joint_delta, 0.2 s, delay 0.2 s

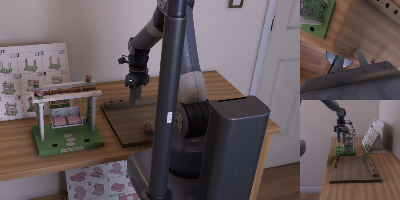R joints -5 35 98 0 48 -40, 469 37 167, 0 0 -100, 70 -71 0, 41. Torso joints 567. Base. Camera -956 584 1021, 80 -34 -49, -35 -93 8

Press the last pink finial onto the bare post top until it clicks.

R587547587496368278500 B500500500
